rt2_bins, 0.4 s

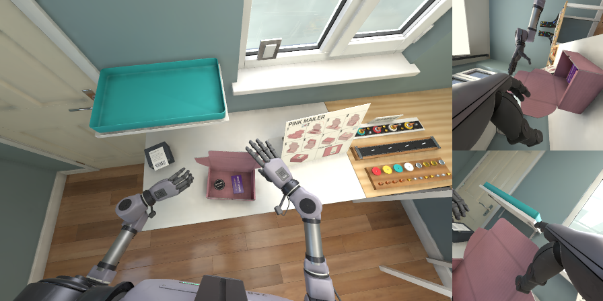R 402 -96 1040, 46 44 -77, 56 53 64, 96, tips 14 14 124, 30 143 97, 5 153 102, -20 145 97, -45 124 83. L 326 212 954, 77 -27 -58, -7 86 -50, 70, tips 15 -4 124, 24 -89 126, 5 -89 125, -15 -90 122, -37 -89 109. Base. Head 7 69. Camera 215 7 1644, 36 4 -93, 12 -99 0

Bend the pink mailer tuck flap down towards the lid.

0 128 128 128 128 128 128 0 127 124 129 128 128 128 128 128 128 128 128 128 128 128 128 133 125 127 155 90 97 70 128 128 128 128 128 128 128 128 128 128 128 128 128 128 128 128 128 128 128 128
